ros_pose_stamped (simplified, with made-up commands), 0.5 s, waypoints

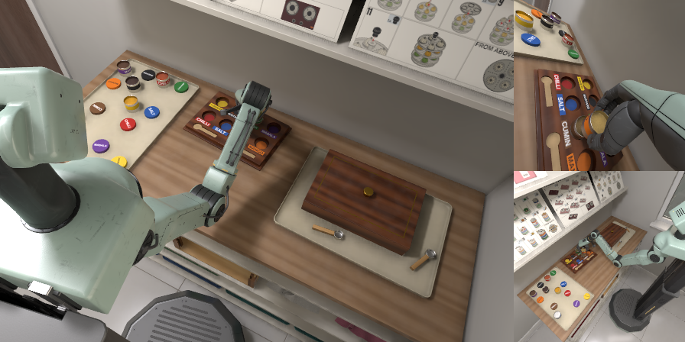R 723 -63 117, 4 -7 -100, 89 45 0, 45, tips 19 24 148, 31 87 150, 8 88 150, -13 51 68. Base. Camera -108 -279 1075, 54 10 -83, 26 -96 5
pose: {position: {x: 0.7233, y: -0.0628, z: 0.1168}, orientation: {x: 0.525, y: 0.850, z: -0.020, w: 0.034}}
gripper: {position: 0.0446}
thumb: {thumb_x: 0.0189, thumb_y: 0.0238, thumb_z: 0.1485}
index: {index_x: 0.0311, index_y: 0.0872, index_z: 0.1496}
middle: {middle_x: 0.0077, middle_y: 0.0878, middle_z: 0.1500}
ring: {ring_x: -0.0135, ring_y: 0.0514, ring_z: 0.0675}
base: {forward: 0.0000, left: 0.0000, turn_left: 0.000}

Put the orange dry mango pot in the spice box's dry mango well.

pose: {position: {x: 0.7049, y: -0.1321, z: 0.0828}, orientation: {x: 0.533, y: 0.845, z: -0.027, w: 0.039}}
gripper: {position: 0.0298}
thumb: {thumb_x: 0.0216, thumb_y: 0.0513, thumb_z: 0.1415}
index: {index_x: 0.0296, index_y: 0.0739, index_z: 0.1467}
middle: {middle_x: 0.0071, middle_y: 0.0721, middle_z: 0.1447}
ring: {ring_x: -0.0135, ring_y: 0.0506, ring_z: 0.0680}
